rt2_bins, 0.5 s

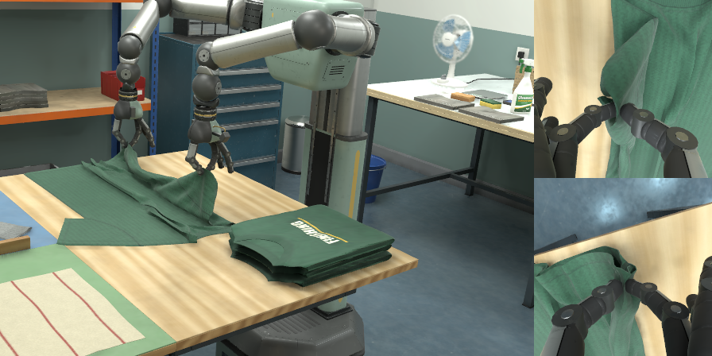R 526 -313 74, 0 -1 -100, -98 19 0, 0, tips 0 -9 146, 23 87 141, 0 9 148, -23 78 145. L 557 167 128, 0 0 -100, 100 1 0, 0, tips 0 6 142, 23 -79 144, 0 -11 145, -23 -79 144. Base. Camera 1603 1670 733, -61 -72 -32, -78 63 8

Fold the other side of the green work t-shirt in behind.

0 99 126 126 128 129 141 255 128 128 128 128 128 128 128 128 128 128 128 128 73 127 119 128 128 128 255 128 128 128 128 128 128 128 128 128 128 128 128 128 128 128
